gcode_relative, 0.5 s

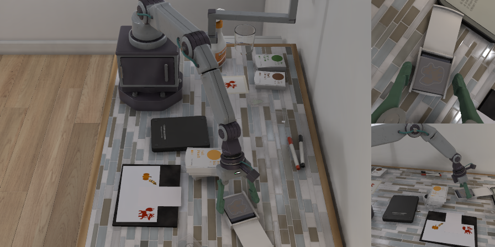R 544 274 38, 32 13 -94, 36 -93 0, 90. Camera 1559 163 1229, -75 -2 -66, -2 100 -1

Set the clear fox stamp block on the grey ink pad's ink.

G91 G1 X-6.6 Y-2.4 Z62.2 A0.0 B0.0 C0.0 S100.0
